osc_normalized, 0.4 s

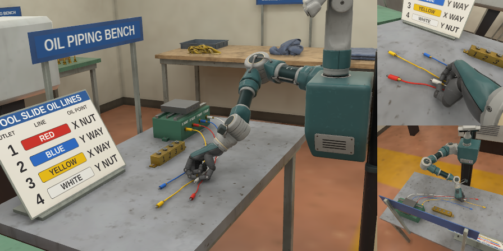R 459 83 -2, -2 47 -88, 100 6 1, 1, tips 19 34 106, 19 56 107, 7 44 66, -9 40 58, -21 40 53. Base. Camera -113 1278 619, 42 -85 -31, -90 -43 -5

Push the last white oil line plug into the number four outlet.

[0.033, -0.036, 0.107, -0.062, -0.014, 0.016, 1.00, -0.006, 0.007, -0.001, 0.000, 0.000, 0.000, 0.000, 0.007, -0.015, -0.005, 0.010, -0.009, -0.002, 0.006, -0.008, 0.000, 0.000, 0.000]
